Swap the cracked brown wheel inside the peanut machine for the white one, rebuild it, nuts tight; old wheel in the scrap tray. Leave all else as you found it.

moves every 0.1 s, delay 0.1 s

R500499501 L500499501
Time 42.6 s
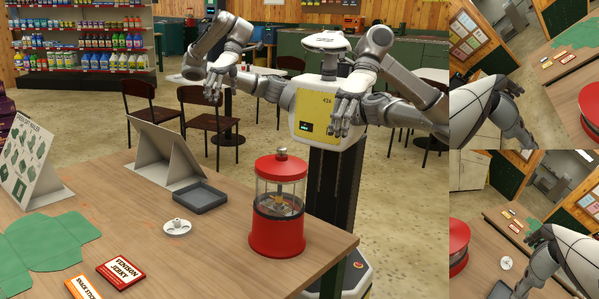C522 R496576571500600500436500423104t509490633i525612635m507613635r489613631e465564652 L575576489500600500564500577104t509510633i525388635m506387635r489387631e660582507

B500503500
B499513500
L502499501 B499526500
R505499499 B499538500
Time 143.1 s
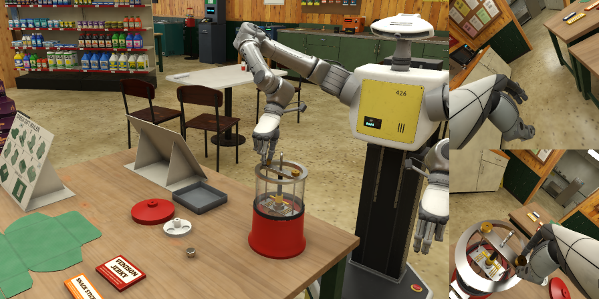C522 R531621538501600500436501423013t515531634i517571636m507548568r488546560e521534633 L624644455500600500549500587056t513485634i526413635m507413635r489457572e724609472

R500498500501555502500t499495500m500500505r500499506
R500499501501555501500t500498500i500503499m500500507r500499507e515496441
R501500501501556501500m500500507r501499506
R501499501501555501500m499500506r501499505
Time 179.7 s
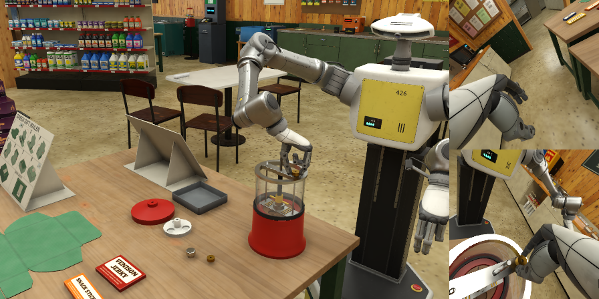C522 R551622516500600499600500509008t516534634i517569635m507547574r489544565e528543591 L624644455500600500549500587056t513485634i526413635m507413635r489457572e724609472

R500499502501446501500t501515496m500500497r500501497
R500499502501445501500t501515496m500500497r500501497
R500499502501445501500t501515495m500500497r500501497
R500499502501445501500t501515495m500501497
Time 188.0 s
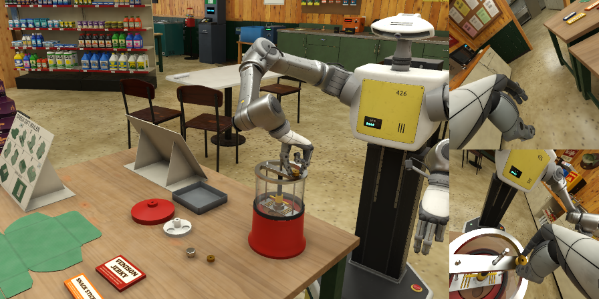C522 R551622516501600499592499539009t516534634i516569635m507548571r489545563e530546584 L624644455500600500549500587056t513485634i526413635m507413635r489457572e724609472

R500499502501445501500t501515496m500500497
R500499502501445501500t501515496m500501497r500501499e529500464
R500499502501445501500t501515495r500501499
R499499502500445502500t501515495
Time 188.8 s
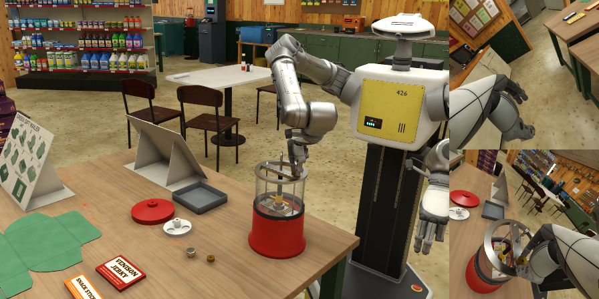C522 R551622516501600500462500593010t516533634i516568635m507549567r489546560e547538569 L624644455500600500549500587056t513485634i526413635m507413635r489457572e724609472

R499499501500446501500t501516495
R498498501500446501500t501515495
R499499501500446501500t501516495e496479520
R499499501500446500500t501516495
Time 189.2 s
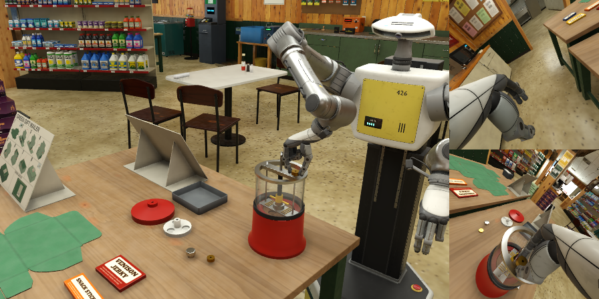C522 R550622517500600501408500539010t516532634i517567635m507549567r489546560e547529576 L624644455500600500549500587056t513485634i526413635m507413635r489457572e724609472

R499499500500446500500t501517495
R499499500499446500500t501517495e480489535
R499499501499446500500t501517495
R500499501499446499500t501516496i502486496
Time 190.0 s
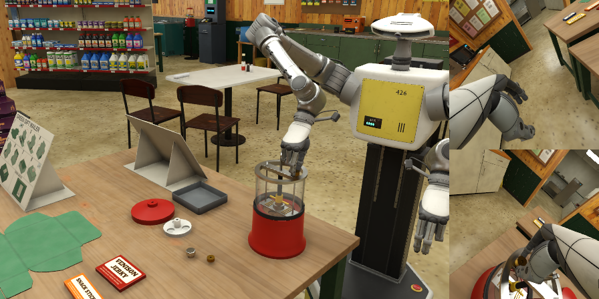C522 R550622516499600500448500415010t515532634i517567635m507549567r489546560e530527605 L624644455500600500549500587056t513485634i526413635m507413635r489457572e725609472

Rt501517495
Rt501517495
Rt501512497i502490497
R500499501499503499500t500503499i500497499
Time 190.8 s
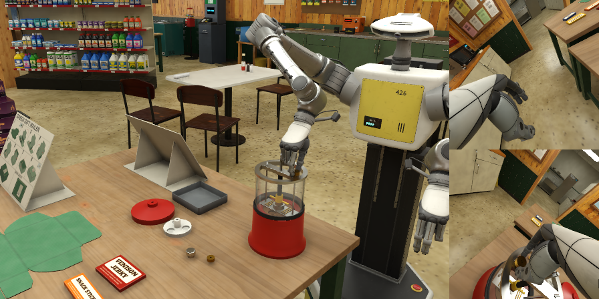C522 R550622516500600500430500429013t515529634i517569635m507549567r489546560e531526602 L623644455500600500549500587056t513485634i526413635m507413635r489457572e724609472

R501499500500555501500t500497500i500503500e529500452
R500500501501556501500t500496500i500505500m500500502r500499504
R500500502501555501500i500505500m500498508r500497506
R500500502501555500500t500499500m500498509r500497507
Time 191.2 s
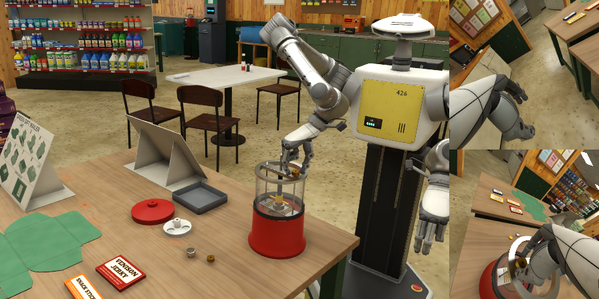C522 R550622516500600500400500507019t514526634i517573635m507548570r489545563e544526581 L624644455500600500549500587056t513485634i526413635m507413635r489457572e724609472

R500500502500555500500m500498508r500499506e515519468
R500500502500555500500t500501500m500500502r500500505
R501499502501555500500m500500502
R500500502501555500500m499500502r500500502
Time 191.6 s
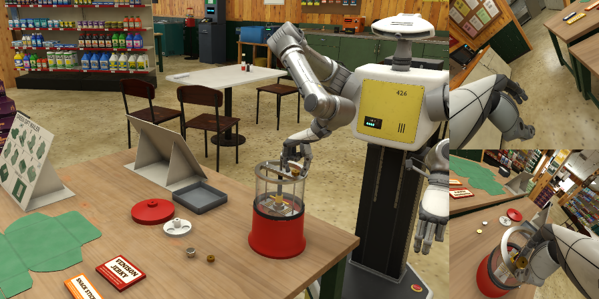C522 R550622516500600500433500575019t515526634i517575635m507546577r489543570e548534571 L624644455500600500549500587056t513485634i526413635m507413635r489457572e724609472

R500500502500555500500
R500501502500555499500m500501502e493525493
R500500502500555499500m500501502
R500500502500555500500
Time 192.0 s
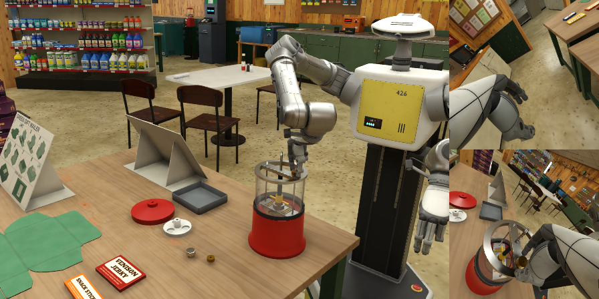C522 R550622516500600500504500600019t515526634i517575635m507547579r489544571e545543569 L624644455500600500549500587056t513485634i526413635m507413635r489457572e724609472

R500499502499555500500
R500500502499555499500
R500500502499555499500e475508526
R500499502499555498500
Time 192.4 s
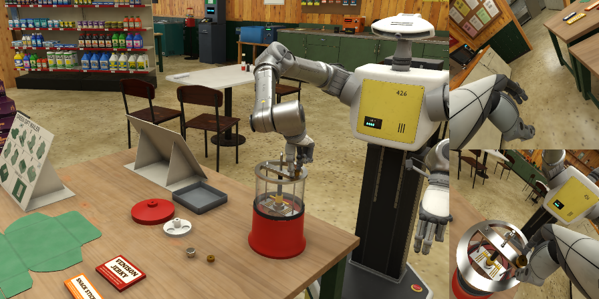C522 R550622516499600500572501569019t515526634i517575635m507547580r489544571e536547577 L624644455500600500549500587056t513485634i526413635m507413635r489457572e725609472

R500498502499555499500
R500499502499555499500e476494542
R500499502499555499500
R500498501498555499500
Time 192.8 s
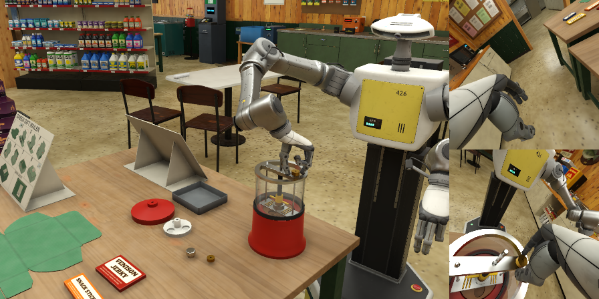C522 R551622516498600501600501509019t515526634i517575635m507547580r489544571e528545588 L624644455500600500549500587056t513485634i526413635m507413635r489457572e725609472

R500498501498551498500
R500498501498532498500
R500498501499513499500
hold
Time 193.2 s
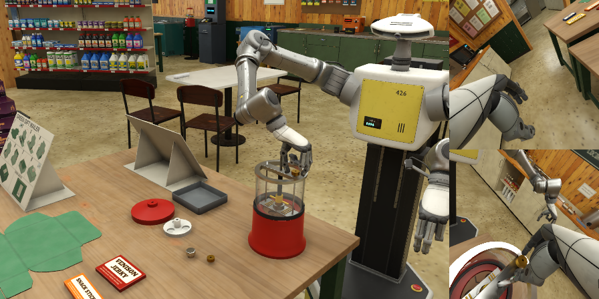C522 R551622517500600500589501454019t515526634i517575635m507547580r489544571e523540604 L624644455500600500549500587056t513485634i526413635m507413635r489457572e725609472

hold
Rt500502500i499499500
Rt501505500i500496500
Rt501505500
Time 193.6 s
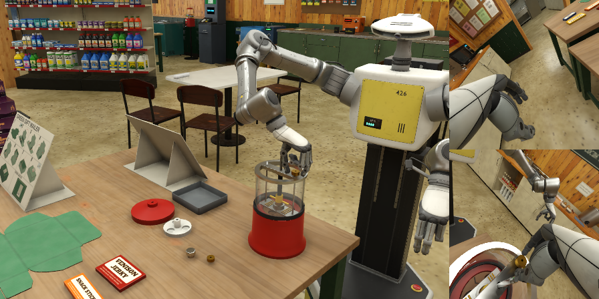C522 R550622516500600500588500453016t515528634i516574635m507547580r489544571e523540605 L624644455500600500549500587056t513485634i526413635m507413635r489457572e724609472

Rt501505500i500495500
Rt501504500i500495500
Ri500495500
Rt500505498i500495498m500500499
Rt501512496i502489496m500500496r500500497
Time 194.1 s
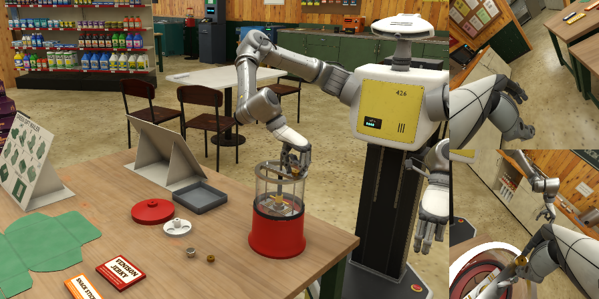C522 R551622516500600500588500453010t515532634i516570636m507547580r489544571e523540605 L624644455500600500549500587056t513485634i526413635m507413635r489457572e724609472

R500500501499495500500t501517495i502484495e501502493
R500499502499476500500t501516495i502485495m500500496r500500497
R501499502500457500500t501516495i502485495m500500497r500500497
R501499501501448500500t501515496i503484495m500500497r500500497
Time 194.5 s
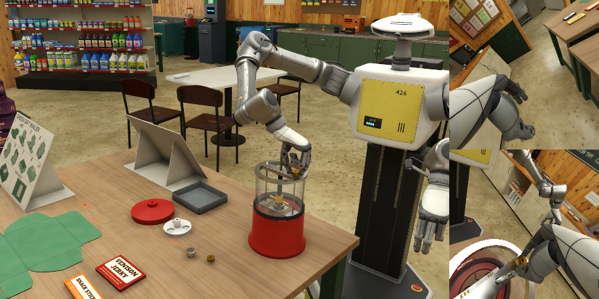C522 R550622516500600499598500482008t516534634i516569635m507547575r489544567e524543598 L624644455500600500549500587056t513485634i526413635m507413635r489457572e725609472

R501499501501446500500t501515496m500500497r500500497
R500499502501445500500t501515495m500500497r500501497e526512449
R500499502501445501500t501515495m500500497r500501497
R500499502501445501500t501515495m500500497r500501497
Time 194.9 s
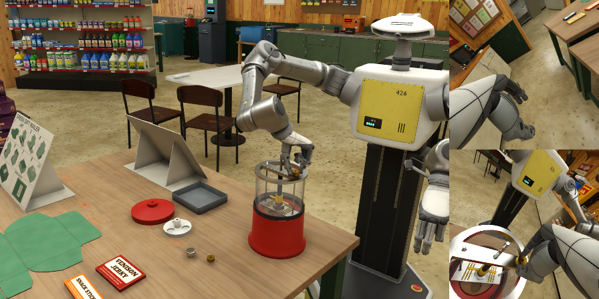C522 R551622516501600499583499556008t516534634i517569635m507547572r489544563e533547580 L624644455500600500549500587056t513485634i526413635m507413635r489457572e725609472

R500499502501446501500t501515496m500500497
R499498502501446501500t501515495m500501497r500501498
R499498502500445502500t501515495e526488478
R499499502500445502500t501515495m500501499r500502499
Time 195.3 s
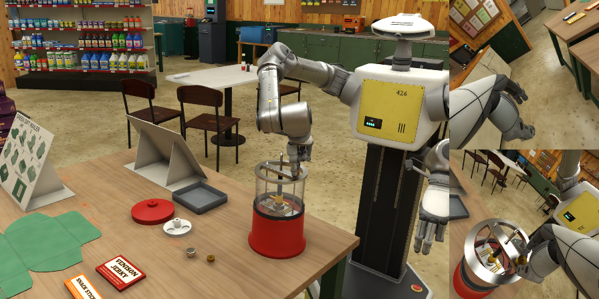C522 R551622516502600500519500598009t516534634i517569635m507548568r489545561e542545570 L624644455500600500549500587056t513485634i526413635m507413635r489457572e724609472

R499498502500446502500t501515496
R499498502501446501500t501515495
R498499501501446501500t501516495e510477504
R498499501500446500500t501516495
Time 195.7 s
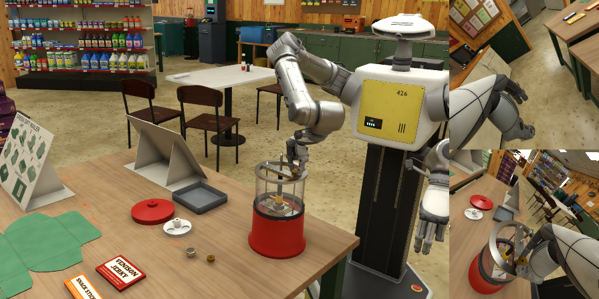C522 R551622516500600501445499584010t516533634i517568635m507548568r489547560e547536570 L624644455500600500549500587056t513485634i526413635m507413635r489457572e724609472

R499498501500446500500t501516495
R498499501500446500500t501516495
R498499500499446500500t501517495e491481525
R499499500499446500500t501517495
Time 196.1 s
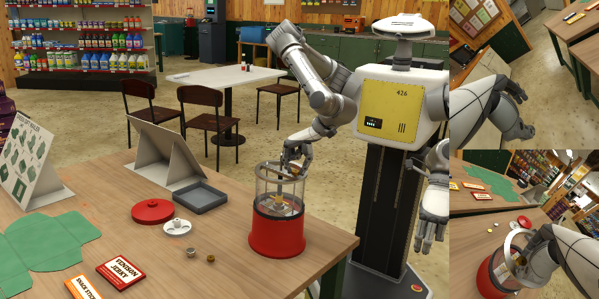C522 R550622517500600501402500521010t515532634i517567635m507548568r489547560e545528578 L624644455500600500549500587056t513485634i526413635m507413635r489457572e724609472

R499498501499446500500t501517495i502487496
R499499500499446500500t501518495
R500499500499446499500t501517495
R500499501499446499500t502517495e471505546
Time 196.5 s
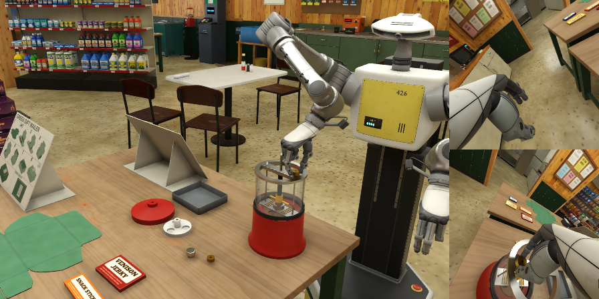C522 R550622516499600501411499455010t515531634i517567635m507548568r489547560e539525590 L624644455500600500549500587056t513485634i526413635m507413635r489457572e724609472

R500499501499451499500t502518495
R500498501499469499500t502518495
Rt502518495
Rt502518495
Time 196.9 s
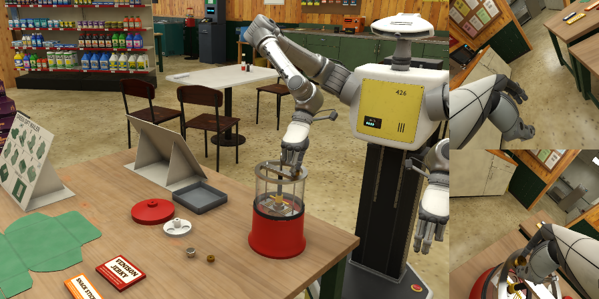C522 R550622516498600500449500414010t515532634i517567635m507548568r489547560e529527605 L624644455500600500549500587056t513485634i526413635m507413635r489457572e724609472

R500499500499501499500t501517495
Rt502518495
Rt502517495
R500499501500500500500t502518495
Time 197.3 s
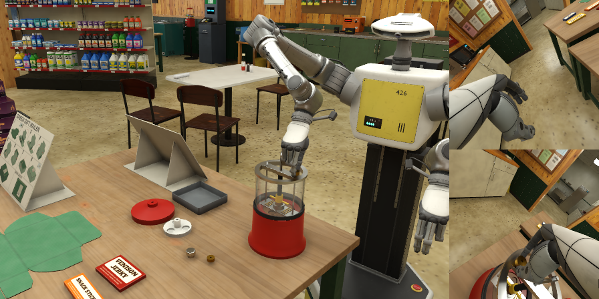C522 R550622516499600500449499414010t515532634i517567635m507548568r489547560e529527606 L624644455500600500549500587056t513485634i526413635m507413635r489457572e724609472

Rt502518495
Rt502518495
Rt502517495
Rt501514496i501490497
R500499501499503499500t500505499i500496499
R500499501499507498500t500499500i500501500
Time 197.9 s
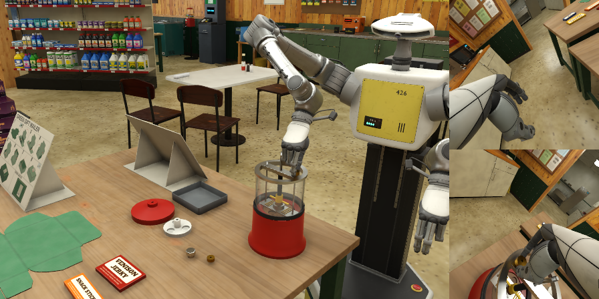C522 R550622516498600500450499414010t515532634i517568635m507548568r489547560e529527605 L624644455500600500549500587056t513485634i526413635m507413635r489457572e724609472

R500499500500524498500
R500500500500542499500t500499500i500501500
R501500500500552500500i500501500e527494453
R501499500500555500500t500499500i500503500
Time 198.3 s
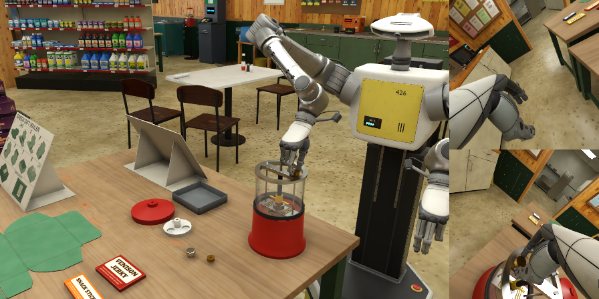C522 R550622517500600500420500440014t515529634i517569635m507548568r489547560e535525594 L624644455500600500549500587056t513485634i526413635m507413635r489457572e724609472

R501499501500556501500t500498499i500504500
R500500502500556501500t500497499i500503500
R500500502501555500500m500500501e521515462
R501500502501555500500t500499500i500501500m500499506r500498505
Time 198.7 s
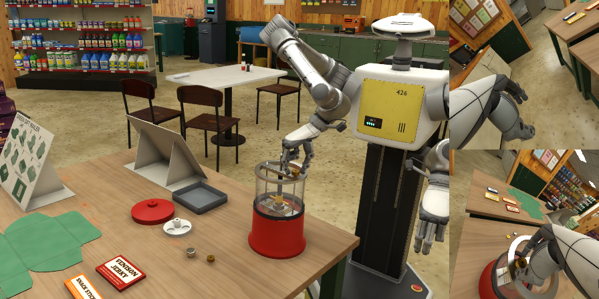C522 R550621516500600500401500513018t515526634i517573635m507549568r489547560e544528579 L624644455500600500549500587056t513485634i526413635m507413635r489457572e724609472

R501500502500555500500i499502500m500498508
R501500502500555500500m500498508r500499506
R500500502500555500500m500500503r500499506
R500500502500555499500m500500502r500499505e498526486
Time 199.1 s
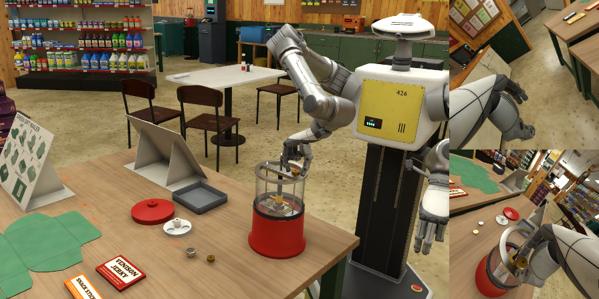C522 R550621516499600500438500579019t515526634i516575635m507546576r489545566e547537570 L624644455500600500549500587056t513485634i526413635m507413635r489457572e724609472

R501501502500555499500m500500502r500499504
R501500502500555499500r500499502
R500500502500555499500m500500502
R500500502500555499500m500501502
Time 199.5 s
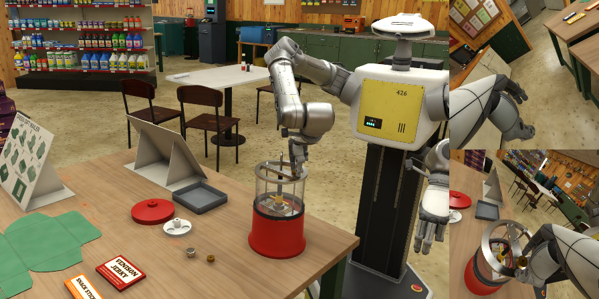C522 R551621516500600501510500599019t515526634i516575635m507546578r489544571e542546570 L624644455500600500549500587056t513485634i526413635m507413635r489457572e724609472

R500500502500555499500e478515517
R500500502499555499500
R500499502499555499500
R500499502499555499500e475497537
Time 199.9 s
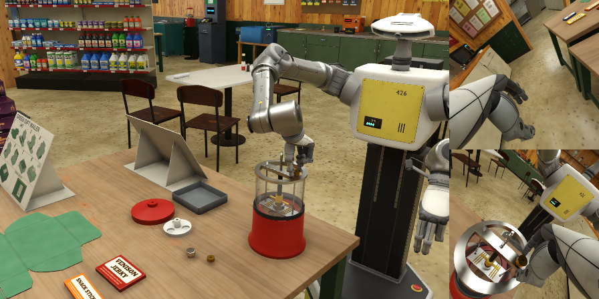C522 R550622516499600500576500565019t515526634i516575635m507547580r489543571e533548580 L624644455500600500549500587056t513485634i526413635m507413635r489457572e725609472

R500499502499555499500
R501499502499556499500
R501498502498556498500
R500498501498553498500
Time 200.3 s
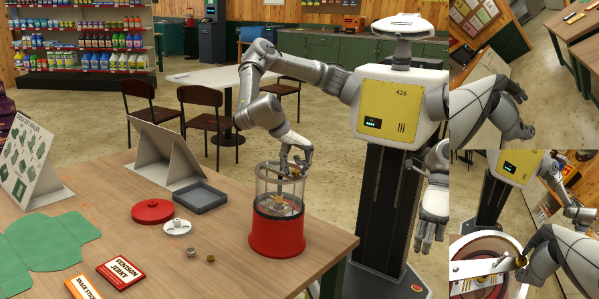C522 R551622516499600501600501493019t515526634i516575635m507547580r489543571e524544597 L624644455500600500549500587056t513485634i526413635m507413635r489457572e725609472

R500498501498536499500
R500498501499516499500
hold
hold
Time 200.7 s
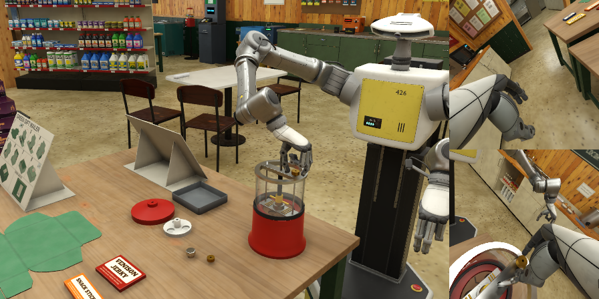C522 R551622517500600500588500453019t515526634i516575635m507547580r489543571e522541605 L624644455500600500549500587056t513485634i526413635m507413635r489457572e724609472

hold
R501499502t501504500i500496500
Rt501507500
Rt500503500i500496500
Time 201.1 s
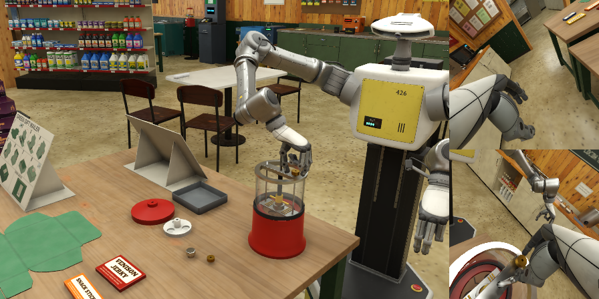C522 R550622516500600500588500453016t515528634i516573635m507547580r489543571e522541606 L624644455500600500549500587056t513485634i526413635m507413635r489457572e724609472

Rt500503500i500496500
Rt500502500i500496500
Ri500496500
Rt500499500i500499500
Rt500505499i501494498r500500499
Rt501511497i502488496m500500497r500500497
R500499501500497500500t501516495i503483494
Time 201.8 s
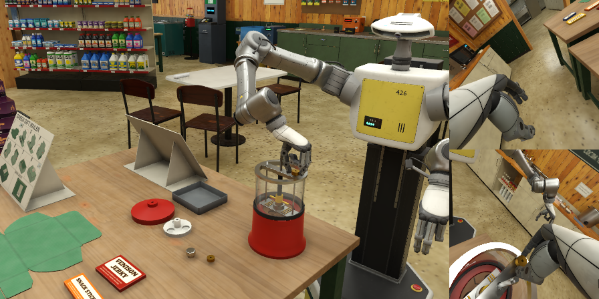C522 R551622516500600500588500453010t516532634i517569635m507547579r489543570e522541605 L624644455500600500549500587056t513485634i526413635m507413635r489457572e725609472

R500499502500480500500t501515496m500500496r500500497
R500499502500461500500t501515496m500500497r500500497e508515465
R500499501500449500500t501514496m500500497r500500497
R501498501500446500500t501514496m500500497r500500497
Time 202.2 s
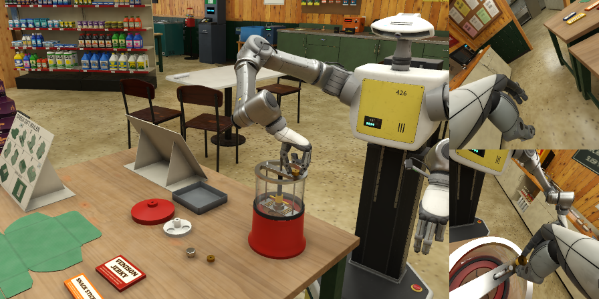C522 R551622516501600499600499497009t516533634i517569635m507547575r489543566e525545595 L624644455500600500549500587056t513485634i526413635m507413635r489457572e725609472

R500499502501445501500t501514496m500500497r500501497
R500499502501445501500t501514496m500500497r500501497e528508451
R500498502501445501500t501514496m500500497r500501497
R500498502501445501500t501514496m500500497
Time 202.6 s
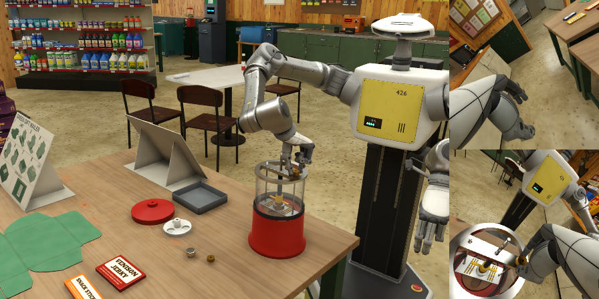C522 R551622516502600499573499569009t516533634i517569635m507547571r489544562e534548578 L624644455500600500549500587056t513485634i526413635m507413635r489457572e725609472

R500499502501446502500t501514496m500501497r500501498
R499499502501446502500t501514496i502484495
R499498502500445501500t501515495r500502499e524484483
R499498501500446501500t501515495
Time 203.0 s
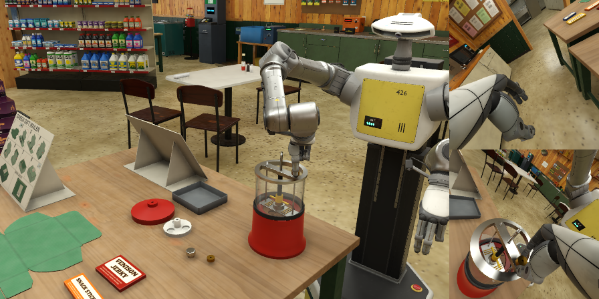C522 R551622517501600500504500600009t516533634i516568635m507548568r489546560e543544569 L624644455500600500549500587056t513485634i526413635m507413635r489457572e724609472

R499498501500446501500t501515495
R499498501500446501500t501515496
R499499501500446501500t501515496
R499498501500446501500t501515495e501477513
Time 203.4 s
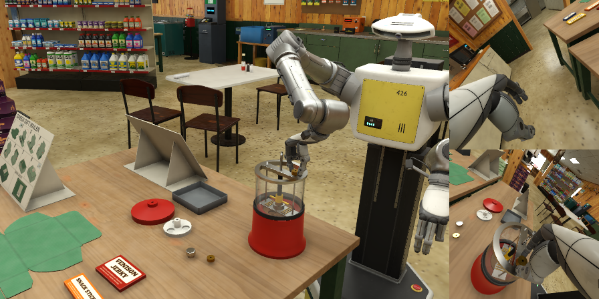C522 R551622517500600500433500574010t516532634i516568635m507548568r489547560e546535571 L624644455500600500549500587056t513485634i526413635m507413635r489457572e724609472

R499498501500446500500t501515495
R499499501500446500500t501515495
R499498500500446500500t501516495
R499498500499446500500t501516496i502486496e483488533
